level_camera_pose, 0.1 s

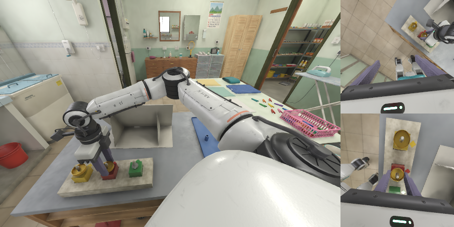R -259 444 263, 0 100 -1, -8 1 100, 47. L -348 146 45, 0 100 0, 62 0 78, 128. Base. Head -52 34. Camera 538, 0 57 83, 100 0 0
R435611316500600499492501600047 L413537261500600500562500578128 B500500500 E500500

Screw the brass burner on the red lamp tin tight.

R435611316500600500514500599039
